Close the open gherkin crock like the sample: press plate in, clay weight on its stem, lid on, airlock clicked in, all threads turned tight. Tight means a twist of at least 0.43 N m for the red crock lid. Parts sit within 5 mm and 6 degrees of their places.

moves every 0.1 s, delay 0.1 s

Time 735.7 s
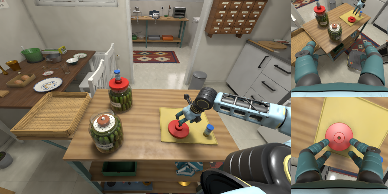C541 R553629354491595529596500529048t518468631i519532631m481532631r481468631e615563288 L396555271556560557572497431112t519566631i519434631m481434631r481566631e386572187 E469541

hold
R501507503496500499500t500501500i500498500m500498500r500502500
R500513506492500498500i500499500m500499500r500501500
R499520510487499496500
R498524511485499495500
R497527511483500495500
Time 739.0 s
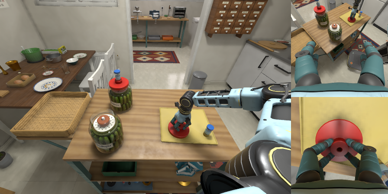C541 R551651359500600500595500530027t519479630i519522631m481518630r481482630e600558314 L396555271556560557572497431112t519566631i519434631m481434631r481566631e386571187 E469541

Rt499524490i500462479m500465480r500535480
Rt499524489i500461478m500465479r500536479
Rt499525489m500464479
R501501500t499526488i500459476m500463477r500537477
R501497500i500459475m500462476r500538477
R501491500
R499481500
R495472500
R487465500500498501500t499528487i501457473m501461474r501539475
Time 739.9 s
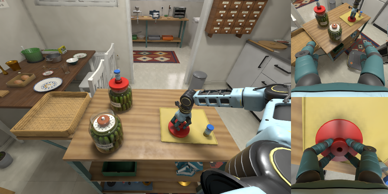C541 R551648359500600500595500530027t519479630i519522631m481518630r481483630e602557313 L396555271556560556572497431112t519566631i519434631m481434631r481566631e386571187 E469541

R478463500501495502500t499530485i501454470m501458471r501542472
R474466500503489503500
R473470499505485505500
R468469499506481506500i501455470m501458471r501541472
R462465499506480507500
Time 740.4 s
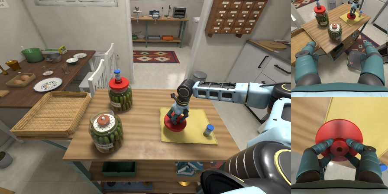C541 R541631359496600504591502542026t519479630i519522631m481518630r481483630e603555311 L396555271556560556572497431112t519566631i519434631m481434631r481566631e386571187 E469541

R456461499506480506500
R454459499506480506500
R453459499506480506500
R454459499506480507500
R454459499506480507500e473481522
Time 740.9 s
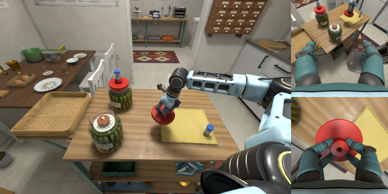C541 R523615358486598510575504566026t519479630i519522631m481518630r481483630e599553315 L396555271556560556572497431112t519566631i519434631m481434631r481566631e386571187 E469541

R454459499506480507500
R454458499506480507500
R455459499506480507500
R457461499506481507500
R460464499505482506500
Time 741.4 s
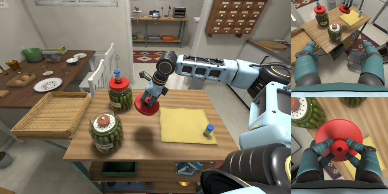C541 R502597358473595513552503586026t519479630i519522631m481518630r481483630e591547322 L396555271556560557572497431112t519566631i519434631m481434631r481566631e386572187 E469541

R466470499504485505500
R474476499503488504500
R485486500502493503500
hold
R500499500501499501500i501455470m501458471r501541472
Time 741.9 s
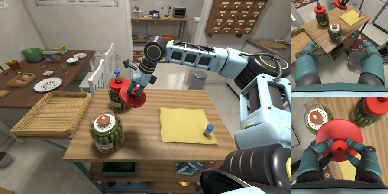C541 R487584358464593512532501595026t519479630i519522631m481518630r481483630e582542326 L396555271556560557572497431112t519566631i519434631m481434631r481566631e386572187 E469541

Ri501455470m501458471r501541472
Ri501455470m501458471r501541473
R501501500i501455470m501458471r501541473
R496502498500496498500i501455469m501458471r501541472
R489503495500491496500i501455469m501458471r501541472
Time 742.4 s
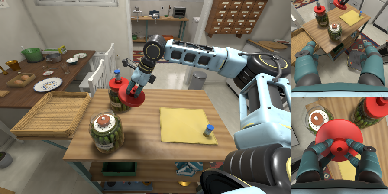C541 R486584358463592512531500595026t519479630i519522631m481518630r481483630e582542327 L396555271556560557572497431112t519566631i519434631m481434631r481566631e386572187 E469541

R481504491501486494500i501455470m501458471r501541473
R476505489501482492500i501455470m501459471r502541473e454487514
R473505487502480491500i502455469m502459471r502541472e450486513
R472505487502479491500i502455469m502458471r502541472e447487511
R472505486501479491500i502455470m502458471r502541473e444490509
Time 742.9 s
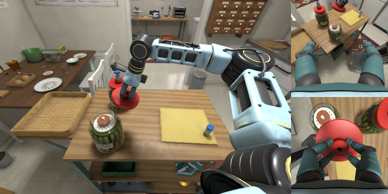C541 R478586354471595506511497599026t519479630i519522631m481518630r481483630e571540330 L396555271556560557572497431112t519566631i519434631m481434631r481566631e386572187 E469541

R472506486501479491500i502455470m502458471r502541473e443491506
R472506487501479491500i502455469m502459471r502541472
R472506487502479491500i502455469m502459471r502541472
R473506487502479491500i502455470m502458471r502541473
R476506488502479491500i502455469m502458471r502541473
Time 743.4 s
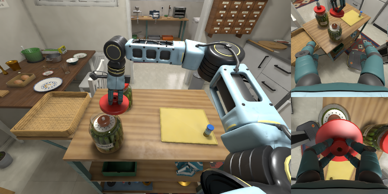C541 R465588348484599500479496598026t519479630i519522631m481518630r481483630e553537333 L396555271556560556572497431112t519566631i519434631m481434631r481566631e386571187 E469541

R480506490501479491500i502455469m502458471r502541473
R483507491501480492500i502455469m502459471r502541473
R482511490501484493500i502455469m502459471r502541473
R480516490501489495500i502455469m502459471r502541473
R484521491i502455469m502459471r502541473
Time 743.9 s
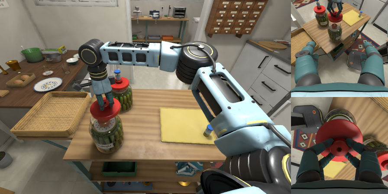C541 R455591344497600499450499587026t519479630i519522631m481518630r481483630e536538331 L396555271556560556572497431112t519566631i519434631m481434631r481566631e386571187 E469541

R491523494501494500500i502455469m502458471r502541473
R498517497500478501500i502455469m502458471r502541473e479505494
R502509499500457501500i502455469m502459471r502541473e482505495
R502503499500442501500i502455469m502459471r502541473e483502494
R503501499500437500500i502455469m502459471r502541473
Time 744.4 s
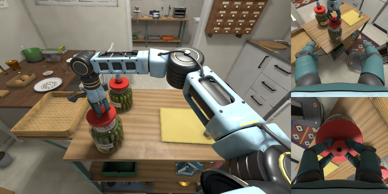C541 R450598342500600500429500570026t519479630i519522631m481517630r481483630e530541330 L397555271556560556572497431112t519566631i519434631m481434631r481566631e386571187 E469541

R502500500500435500500i502455469m502458471r502541473
R502500500500435500500i502455469m502458471r502541473
R502501500500435500500i502455469m502458471r502541473e483503494
R503501500500435500500i502455469m502459471r502541473
R503501499500435500500i502455469m502459471r502541473
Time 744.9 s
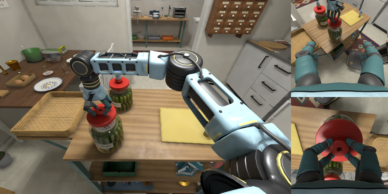C541 R450598342500600499402500481026t519479630i519522631m481517630r481483630e530543331 L396555271556560556572497431112t519566631i519434631m481434631r481566631e386571187 E469541

R503501499500435500500i502455469m502459471r503541473
R502501499500435500500i502455469m502458471r503541473e483503494
R503501500500435500500i502455469m502458471r503541473
R503500499500435500500i502455469m503459471r503541473
R503500499500435500500i503455469m503459471r503541473e484501494
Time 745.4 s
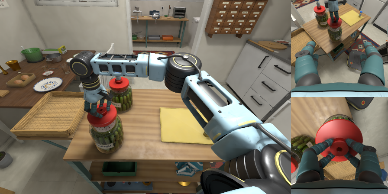C541 R450599342501600500461500408026t519479630i519522631m481517630r481483630e530545331 L396555271556560557572497431112t519566631i519434631m481434631r481566631e386572187 E469541

R502500500500435501500i503455469m503458471r503541473
R502501500500438501500t498529485i503455469m503458471r503541473
R502504500500456500500i503455469m503458471r503541473
R503507499i503455469m503458471r503541473
R503509499i503455469m503458471r503540473
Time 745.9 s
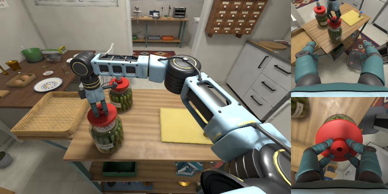C541 R450599342501600500549500413026t519479630i519521631m481518630r481483630e530546331 L396555271556560557572497431112t519566631i519434631m481434631r481566631e386572187 E469541

R503509499i503455469m503458470r503540473
R503508500500500501500i503455469m503458470r503540473e486498494
R502508500i503455468m503458470r503540473e485499494
R502507500i503455468m503458470r503540473
R502506499i503455469m503459471r503540473
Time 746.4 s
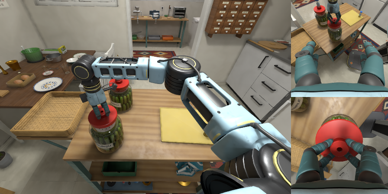C541 R450602342500600500555500416026t519479630i519521630m481517630r481483630e530547331 L397555271556560556572497431112t519566631i519434631m481434631r481566631e386571187 E469541

R502506499t499530485i503455469m503459471r503540473
R502507499i503455469m503459471r503540473
Ri503455469m503459471r503540474
R502506499i503455469m503459471r503540474
Ri503455469m503459472r503540474
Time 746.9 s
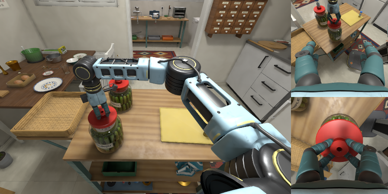C541 R450603342499600499554500416027t519479630i519521630m481517630r481483630e530547332 L396555271556560557572497431112t519566631i519434631m481434631r481566631e386571187 E469541

Ri503455469m503459472r503540474
Ri503455469m503459472r503540474
R502505499i503455469m503459472r503540474
R502502499i503455469m503459472r503540474
R502498499i503455469m503459472r503540474
R502495499i503455469m503459472r503540474
R502493499i503455469m503459472r503540474
